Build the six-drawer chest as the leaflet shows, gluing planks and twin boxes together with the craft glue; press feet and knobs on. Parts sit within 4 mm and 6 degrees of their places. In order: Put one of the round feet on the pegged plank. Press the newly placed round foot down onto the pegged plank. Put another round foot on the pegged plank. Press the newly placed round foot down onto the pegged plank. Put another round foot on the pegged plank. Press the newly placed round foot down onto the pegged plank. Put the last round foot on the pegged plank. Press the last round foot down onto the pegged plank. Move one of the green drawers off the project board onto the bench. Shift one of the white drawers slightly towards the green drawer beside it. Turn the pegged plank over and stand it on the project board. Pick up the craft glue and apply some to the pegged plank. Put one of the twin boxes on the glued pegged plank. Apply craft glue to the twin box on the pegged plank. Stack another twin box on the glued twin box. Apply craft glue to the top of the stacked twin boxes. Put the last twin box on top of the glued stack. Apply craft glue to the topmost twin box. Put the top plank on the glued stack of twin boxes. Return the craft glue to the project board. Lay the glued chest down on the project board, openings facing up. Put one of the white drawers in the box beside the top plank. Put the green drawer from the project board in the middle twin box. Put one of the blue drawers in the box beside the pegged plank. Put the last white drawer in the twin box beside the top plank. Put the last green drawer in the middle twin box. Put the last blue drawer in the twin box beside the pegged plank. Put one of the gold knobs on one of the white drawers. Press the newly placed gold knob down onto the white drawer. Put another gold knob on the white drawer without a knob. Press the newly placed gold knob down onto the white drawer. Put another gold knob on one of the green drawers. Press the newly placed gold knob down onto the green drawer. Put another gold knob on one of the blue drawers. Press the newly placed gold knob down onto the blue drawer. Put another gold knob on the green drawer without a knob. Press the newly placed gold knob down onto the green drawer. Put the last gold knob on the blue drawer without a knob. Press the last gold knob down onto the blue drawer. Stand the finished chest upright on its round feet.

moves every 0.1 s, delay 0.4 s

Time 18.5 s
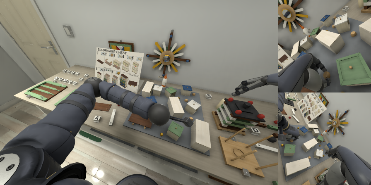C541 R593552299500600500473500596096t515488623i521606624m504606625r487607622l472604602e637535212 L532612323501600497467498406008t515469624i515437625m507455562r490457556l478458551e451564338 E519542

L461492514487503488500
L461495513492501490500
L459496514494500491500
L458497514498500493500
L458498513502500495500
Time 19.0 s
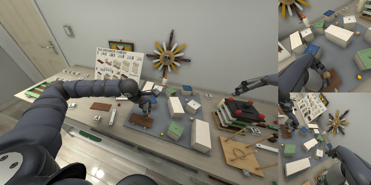C541 R593552299500600500473500596096t515488623i521606624m504606625r487607622l472604602e638535212 L514604329516591463455473415008t515469624i515437625m507455562r490457556l478458551e414564329 E519542

L461499512505501498500
L464500511507501500500
L462500511510503503500
L459502511513505505500
L461503511514508506500
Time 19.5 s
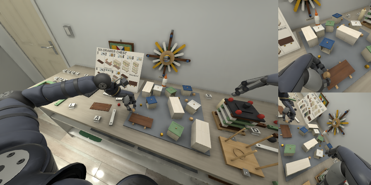C541 R593552299500600500473500596096t515488623i521606624m504606625r487607622l472604602e638535212 L495602336528585455450473417008t515469624i515437625m507455562r490457556l478458551e390562310 E519542

L464504510515510508500
L462506511517513510500
L461508511518516511500
L466512509516515510500
L475516507512512508500
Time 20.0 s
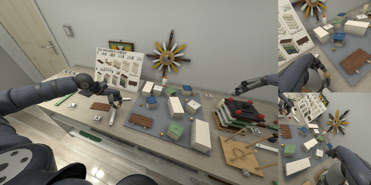C541 R593552299500600500473500596096t515488623i521606624m504606625r487607622l472604602e638535212 L471603344522594472444488418008t515469624i515437625m507455562r490457556l478458551e378555295 E519542

L486518504507507504500
L495519502503503501500
L499513500
hold
hold
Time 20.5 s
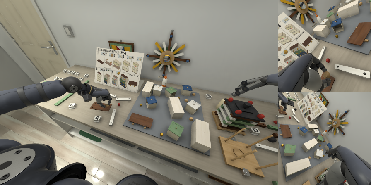C541 R593552299500600500473500596096t515488623i521606624m504606625r487607622l472604602e638535212 L452609350501600498426500432008t515469624i515437625m507455562r490457556l478458551e374550284 E519542

L500499500
hold
hold
L500503501500500502500
L501507501
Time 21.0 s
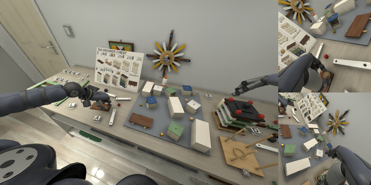C541 R593552299500600500473500596096t515488623i521606624m504606625r487607622l472604602e638535212 L451614350501600500425501434008t515469624i515437625m507455562r490457556l478458551e373550283 E519542

L501508500
L500507500500500501500
L500504500
hold
hold
Lt500494498i501505499
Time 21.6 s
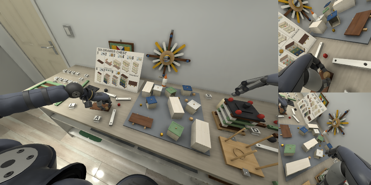C541 R593552299500600500473500596096t515488623i521606624m504606625r487607622l472604602e638535212 L451616350499600500425499434008t515469624i515437625m507455562r490457556l478458551e374551284 E519542

Lt500498500i500502500
Lt500501500i500499500
Lt500502500i500498500
Lt500503500i500497500
Lt500503500i500497500
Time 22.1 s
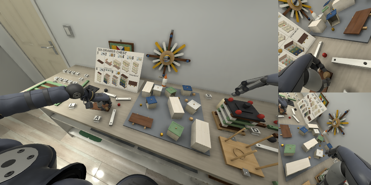C541 R593552299500600500473500596096t515488623i521606624m504606625r487607622l472604602e638535212 L451617351498600500425499434008t515469624i515436625m507455562r490457556l478458551e374551285 E519542

Lt500504500m500501502r500501502l500501501
R500500500 Lm500501506r500502504l501502503
Li500499500r501503505l501502506
Li500499500m500500506r500501506l500500504
Lm500500505l500500503
L500496500m499500505r500500504l500500502
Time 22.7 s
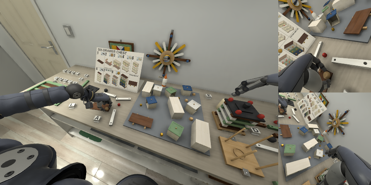C541 R593552299500600500473500596096t515488623i521606624m504606625r487607622l472604602e638535212 L451617351498600500425499434014t515473624i515432625m507455563r490457556l478458551e374551285 E519542

L500491500m499501503r500500502
L499488499m500500502r500500502l500500502
L499489499l501500501
L500493499
Ll501501501
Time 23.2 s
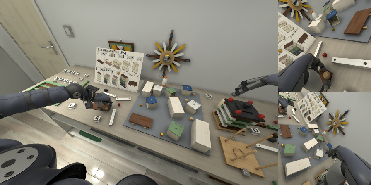C541 R593552299500600500473500596096t515488623i521606624m504606625r487607622l472604602e638535212 L451617351498600500425499434016t514475624i515431625m507456572r490459564l478460557e374551285 E519542

hold
Lt501496500i500503500
Li500504500
Lt501496500
Lt500496500i500504500
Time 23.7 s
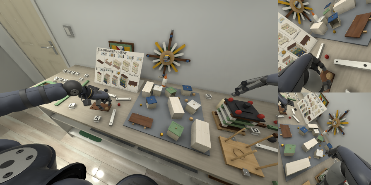C541 R593552299500600500473500596096t515488623i521606624m504606625r487607622l472604602e638535212 L451612350498600500425499434016t514475624i515431625m507457574r490460566l479461559e373550284 E519542

Li500504500
Lt500497500i500504500
Lt500496500i500504500
Li501504500
Lt500496500i501504500
Lt499496500i500504500
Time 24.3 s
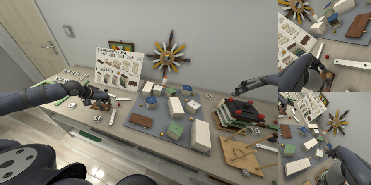C541 R593552299500600500473500596096t515488623i521606624m504606625r487607622l472604602e638535212 L451612350498600500425499434007t515469624i515436625m507457574r490460566l479461560e373550284 E519542

Lt500496500i500504500
Lt500496500i500504500
Lt500496500i501505500
Lt500496500i501505500
Lt500498499i500503499
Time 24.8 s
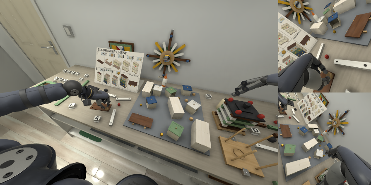C541 R593552299500600500473500596096t515488623i521606624m504606625r487607622l472604602e638535212 L451612350498600500425499434000t515464624i516442625m507457574r490460566l479461560e373550284 E519542

L500502500t501486495i502515494m500500498r500500498l500500498
L500505500t503473488i505527487m500500497r500500497l500500497
L500506500t501489497i501507497m500500497r500500497l501500497
L500506501t501494499i501500500m500500497r500500497l501499497
L499508500t503476491i504519491m500500497r500500497
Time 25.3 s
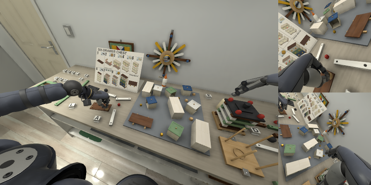C541 R593552299500600500473500596096t515488623i521606624m504606625r487607622l472604602e638535212 L451612350498600500425499434000t515460625i517447626m507457574r490460566l479461560e373550284 E519542

L499511500t505464482i507531482m500500497l500499498
L499513500t506462480i507532480m500500497r500500497l500500498
L498514500t506465482i506530482m500500497l500500498
L498514499t508464482i506530482m500500497r500499498l500499498
Lt508469486i505525486r500499498
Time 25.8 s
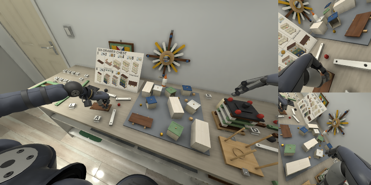C541 R593552299500600500473500596096t515488623i521606624m504606625r487607622l472604602e638535213 L451614351498600501425500434000t514460625i517451625m507456569r490460561l479460555e373551285 E519542

Lt507475490i504520490m500499499r500499499
Lt507480492i503514493m500499500r500499500
Lt506486495i501508496m500500502r500499501l500500501
Lt506490497i501503498m500500503r500500502l500501502
L497512498t505497500i499495502m500501504
